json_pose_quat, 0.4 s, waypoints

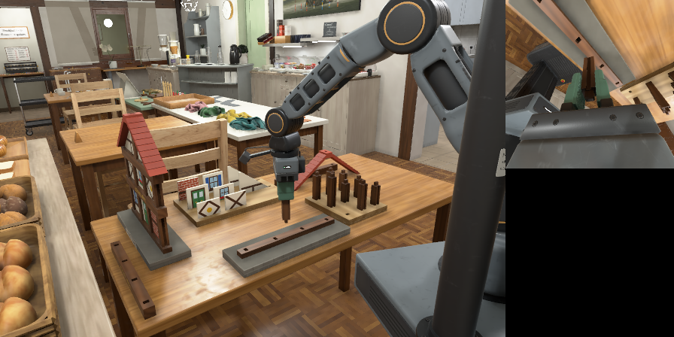R 414 278 156, 0 -1 -100, 99 -15 0, 20. Base. Camera -402 496 521, 93 -16 -33, -18 -98 -4
{"arm": {"position": [0.414, 0.278, 0.156], "rotation": [0.003, 0.760, 0.650, -0.001], "gripper": 0.020}, "base": [0.000, 0.000, 0.000]}

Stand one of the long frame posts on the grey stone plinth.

{"arm": {"position": [0.373, 0.370, 0.152], "rotation": [0.001, 0.600, 0.800, 0.001], "gripper": 0.000}}
